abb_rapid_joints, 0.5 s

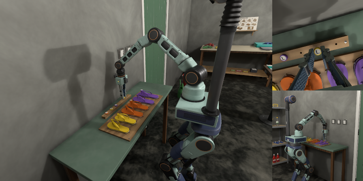R joints 16 47 20 87 -19 50 11, 591 -22 45, 0 0 -100, 0 -100 0, 21. Torso joints 345. Base. Camera -40 858 612, 44 -78 -44, -88 -47 -6
MoveAbsJ [15.6,47.2,19.7,86.8,-18.7,49.5,10.6], vmax, fine, tool0;
g_MoveTo 21.4;
Set_torso [345.0];
Set_base [0.0,0.0,0.0];

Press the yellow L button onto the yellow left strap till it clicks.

MoveAbsJ [5.8,39.5,20.7,92.9,-16.6,51.2,21.2], vmax, fine, tool0;
g_MoveTo 0.0;
Set_base [-0.1,0.0,0.0];
